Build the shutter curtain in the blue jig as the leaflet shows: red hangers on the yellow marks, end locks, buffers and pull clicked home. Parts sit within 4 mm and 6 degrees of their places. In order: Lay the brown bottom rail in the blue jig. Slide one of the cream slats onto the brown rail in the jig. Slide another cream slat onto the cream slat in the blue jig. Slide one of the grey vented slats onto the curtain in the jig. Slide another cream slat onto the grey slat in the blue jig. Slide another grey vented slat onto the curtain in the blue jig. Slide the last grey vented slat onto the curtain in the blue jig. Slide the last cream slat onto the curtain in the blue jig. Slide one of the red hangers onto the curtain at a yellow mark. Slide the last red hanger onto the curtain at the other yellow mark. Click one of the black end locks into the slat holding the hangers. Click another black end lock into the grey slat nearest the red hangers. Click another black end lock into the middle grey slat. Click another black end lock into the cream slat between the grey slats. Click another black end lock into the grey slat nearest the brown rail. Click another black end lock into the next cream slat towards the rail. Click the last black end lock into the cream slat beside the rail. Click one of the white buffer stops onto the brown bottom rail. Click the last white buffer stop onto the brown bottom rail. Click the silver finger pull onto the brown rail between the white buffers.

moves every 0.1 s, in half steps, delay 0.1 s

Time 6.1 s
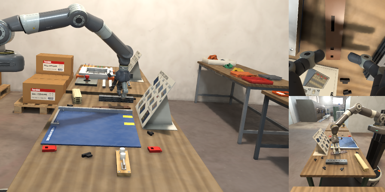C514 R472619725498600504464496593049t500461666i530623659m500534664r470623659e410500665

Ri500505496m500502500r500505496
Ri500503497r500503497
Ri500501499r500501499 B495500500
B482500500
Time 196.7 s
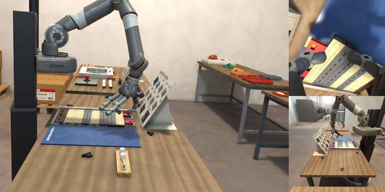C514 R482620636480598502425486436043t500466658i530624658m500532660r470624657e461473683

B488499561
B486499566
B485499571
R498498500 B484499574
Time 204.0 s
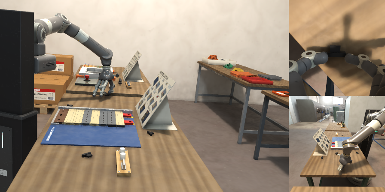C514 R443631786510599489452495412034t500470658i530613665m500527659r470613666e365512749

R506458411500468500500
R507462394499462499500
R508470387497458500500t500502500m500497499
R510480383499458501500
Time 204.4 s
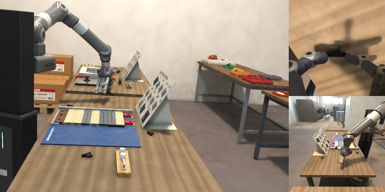C514 R445622768513599493474496403033t500470658i530613666m500526660r470613666e364493744

R511486381499458501500
R511492381499458501500
R510496383499458501500
R507498391499460499500
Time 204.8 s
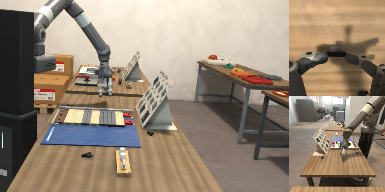C514 R447619742514599497508496400033t500470658i530613666m500526660r470613666e375475732

R508498401499464499500
R508500407499466501500e574462424
R508500410499468501500e565470427
R509500411500468500500e558476428
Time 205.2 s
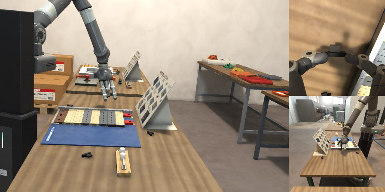C514 R449619719515599501537495407033t500470658i530613666m500526660r470613666e393463715

R508500415501468501500e556480425
R506500417500470503500e554482421
R506500417499470501500e549486421
R506500417500470500500e541490427
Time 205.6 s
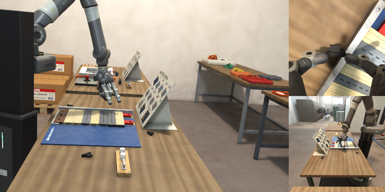C514 R451619700514599504558495419033t500470658i530613666m500526660r470613666e406458697

R506500420501470501500e534494434
R508500415500468500500e531496429
R507502405500466500500e530496419
R510500394500462500500e529500414
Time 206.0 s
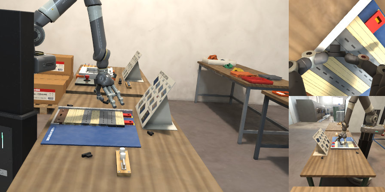C514 R452619681512599507576495435033t500470658i530613666m500526660r470613666e414456681

R510502388500458500500e526504417
R511504384500458500500e525508421
R510508383500458500500e526514423
R509512381500456500500
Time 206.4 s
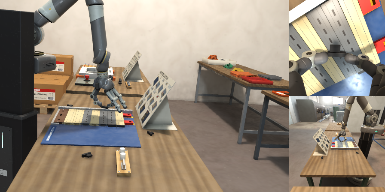C514 R454619657510599511592495462033t500470658i530613666m500526660r470613666e420457662

R511520381500458500500
R510528386499460501500
R508530404499464501500
R508530424499472499500e516532435
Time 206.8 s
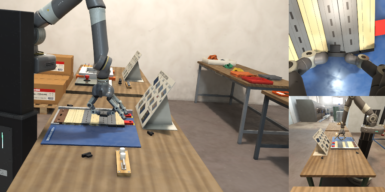C514 R456624630505599514600496495033t500470658i530613666m500526660r470613666e426463645

R505534453499484499500
R502538482500492500500
R500532506
R498522513499500499500
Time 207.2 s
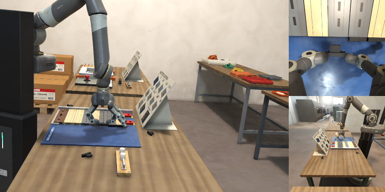C514 R457632619503599515599496510033t500470658i530613666m500526660r470613666e430471634

R498510510
hold
hold
hold
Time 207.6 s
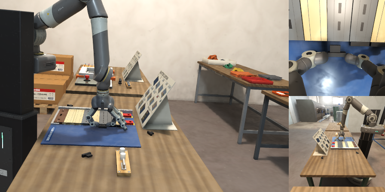C514 R457635621503599514599495510033t500470658i530613666m500527660r470613666e431473633

R503500509500498500500
R504500516500496500500
R502502517
R500502514
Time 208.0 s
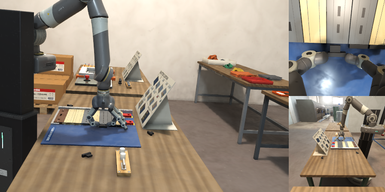C514 R458635623503599514599495512033t500470658i530613666m500527660r470613666e432472634

hold
R500500503
hold
hold
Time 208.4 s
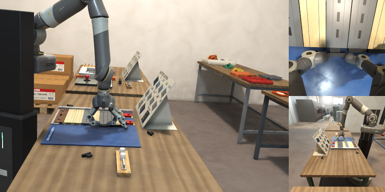C514 R458635625503599514599495512033t500470658i530613666m500527660r470613666e432472635

Rm500498499
R501502501t500501500m500499500
Rt500499500m500501500
R499500499500498500500t500497500m500502500
R500500486t500496500m500504500
R503498475501498499500t500496500m500504500
R509498480502492496500i500501499m500503500r500501499
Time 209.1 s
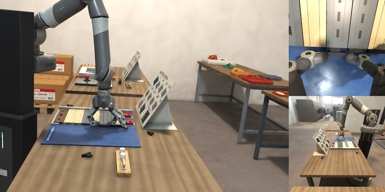C514 R458635624503599514599495513037t500468658i530613666m500529660r470613666e432472634

R513498493502480493500i500507495m500502500r500506495
R524500508503464489500i500509493r500509493
R531500518503454486500i500509494r500509493
R521502519503464489500i500506495
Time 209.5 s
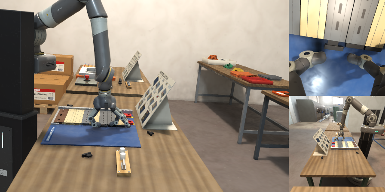C514 R461634622506598517595490529043t500466658i530618662m500532660r470618662e430473628

R509500519504480493500r500503497
R504500518
R500500520i500501499
R497500520r500501499
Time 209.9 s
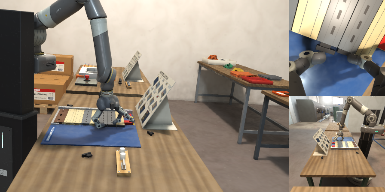C514 R465635626508598520588484545043t500465658i530624657m500532660r470623658e429473624

R497500517
Rt500501500
R497500511
R498500513
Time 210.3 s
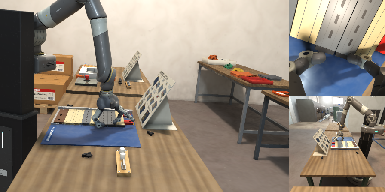C514 R464635628508598520588484545044t500465658i530624657m500532660r470624657e429473625

hold
R497500511t500502499
R499494501t500503499
R499484493
R497466494500500500500
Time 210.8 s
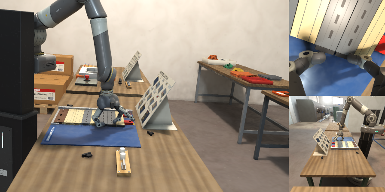C514 R464633628508598520587483546043t500465658i530624657m500532660r470624657e429473625

R496452504499496501500t500501500
R488456531497486500500t500499500
R477468563496478498500
R468472588494468500500
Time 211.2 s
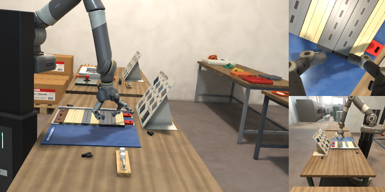C514 R462624632507598519584484552042t500466657i530624657m500532660r470624657e425465631

R462474608494460500500
R459482616493458498500
R456488616493458498500
R456494616494458497500
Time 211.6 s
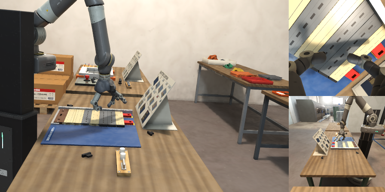C514 R454620656503599516564486576043t500466658i530624657m500532660r470624657e421458644

R457498618494458497500
R456498619496458496500
R456498619496456496500
R458500615496458496500
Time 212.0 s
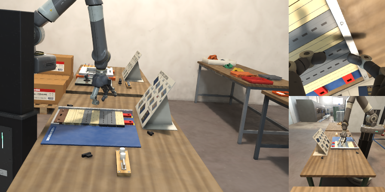C514 R444619683501599512535488593043t500466658i530624657m500532660r470624657e418455662

R458500612497460494500
R459500611497460494500
R459498611497460494500e451502596
R458500615499458493500
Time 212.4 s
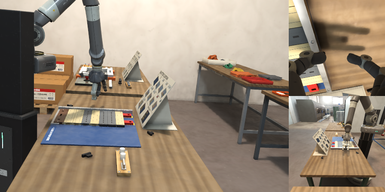C514 R435619708502599510503490599043t500466658i530624657m500532660r470624657e411455683

R456500616499458493500
R456498616499458493500
R456498616499458493500
R456500616500458492500
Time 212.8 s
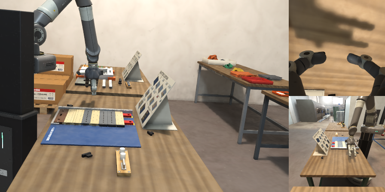C514 R425619734504599509470492595043t500466658i530624657m500532660r470624657e398457703

R456500616502458493500
R458500612502460493500
R461502607502462493500
R468500583503470494500
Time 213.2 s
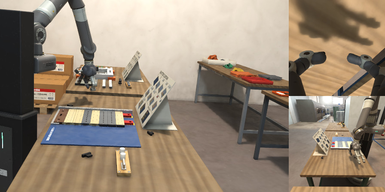C514 R415619760506599511441495581043t500466658i530624657m500532660r470624657e385461717

R479500553503480497500
R489500527501488499500
R497500508
hold
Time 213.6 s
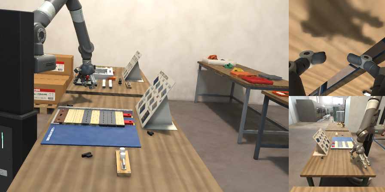C514 R411619770507599512430496572043t500466658i530624657m500532660r470624657e380464722

hold
hold
B495500500
B484500501
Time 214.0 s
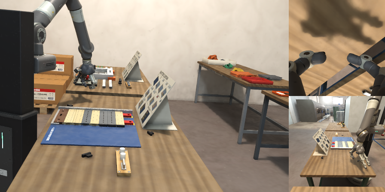C514 R411619770507599513431496572043t500466658i530624657m500532660r470624657e380464722

B472500501
B460500501
B451500500
B444500500
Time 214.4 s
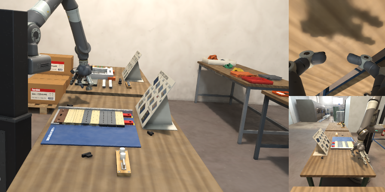C514 R407619757507599513431496572043t500466658i530624657m500532660r470624657e377464711

B440500501
B439500501
B440500501
R501500501 B444500501
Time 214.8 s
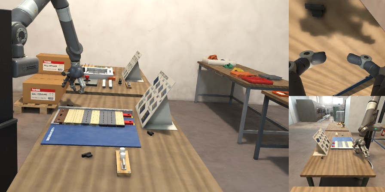C514 R399619731507599513430495572043t500466658i530624657m500532660r470624657e369464686

B451500500
B460500500
B472500500
B484500500
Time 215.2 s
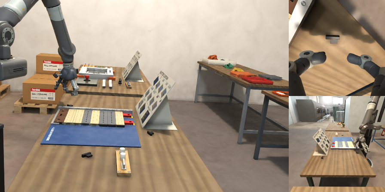C514 R393619711507599513430495572043t500466658i530624657m500532660r470624657e363464665

hold
hold
hold
hold
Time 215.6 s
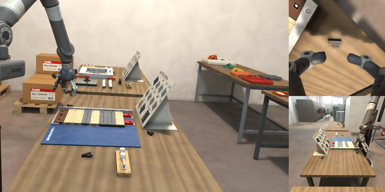C514 R392619709507599513430495572043t500466658i530624657m500532660r470624657e362464661

hold
hold
R503522500
R503544500
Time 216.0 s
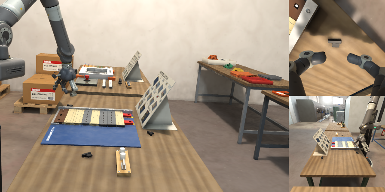C514 R392620709507599513430495572043t500466658i530624657m500532660r470624657e362464661

R503558500
R503564500500502500500
R501554499
R501536499
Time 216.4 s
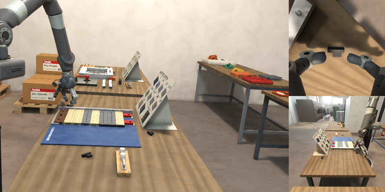C514 R393633709507599512431496572043t500466658i530624657m500532660r470624657e366473666

R500518500
hold
hold
hold
Rt500505500m500496500
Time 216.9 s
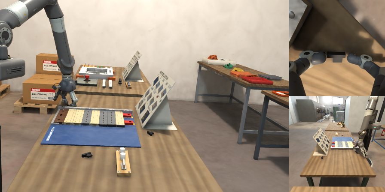C514 R393636709507599513431496572043t500466658i530624657m500532660r470624657e368477668

Rt500512500m500489500
Rt500503500i500498502m500498499r500498502
Rt500499500i500501500m500499500r500501500
Rt500499499i500498502m500497498r500498502
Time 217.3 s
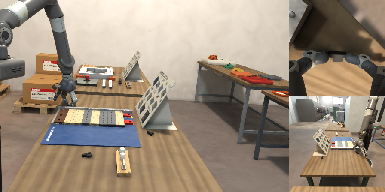C514 R393636709507599513431495572034t500471658i530624658m500528660r470624658e368476668

Ri500495504m500497499r500495504
Rr500493506
Rt500501500i500499501m500498500r500493506
Rr500494504
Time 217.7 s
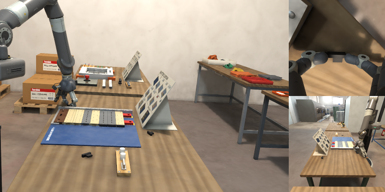C514 R393636709507599513431496572034t500469658i530615665m500526659r470619662e368477668

Ri500503497r500497502
Rt500502500i500501499m500498500r500498501
Rr500499501
Ri500497502
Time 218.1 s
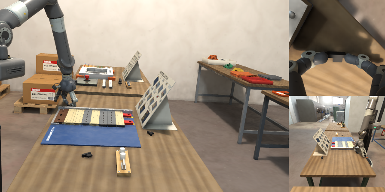C514 R393636709507599513431495572033t500470658i530618663m500526660r470614666e368477668

hold
R500498500
R500486500t500502499i500498502
R501472499500502500500
R505466490500514500500
R511464479500532500500i500502498m500497499
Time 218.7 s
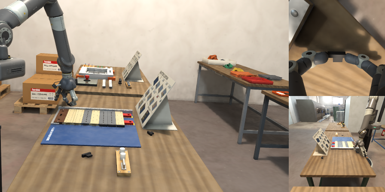C514 R393633709507599513432495573033t500470658i530614666m500527660r470613666e367474667

R518462467500556500500
R527460455500576500500
R531464449500588500500i500498501
R533472444497594500500e432494512
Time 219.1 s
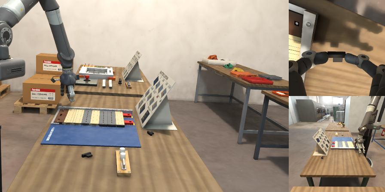C514 R398624702511599510467495594033t500470658i530616664m500527660r470613666e360467664

R533480444497598500500e433506522
R533486444499598499500e446516524
R534492443499596499500
R536498442497596500500
